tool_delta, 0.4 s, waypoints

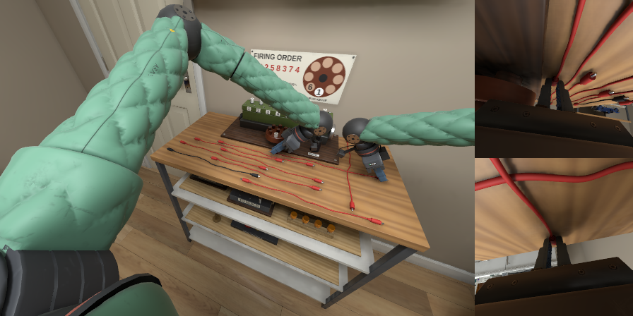R 523 448 435, 60 75 -27, 40 0 92, 11. L 160 446 593, -60 76 26, -40 0 -91, 11. Base. Camera 1305, 0 64 77, 100 1 0

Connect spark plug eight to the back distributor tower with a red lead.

R485508480503512504489 L490510485498512497489 B500500500
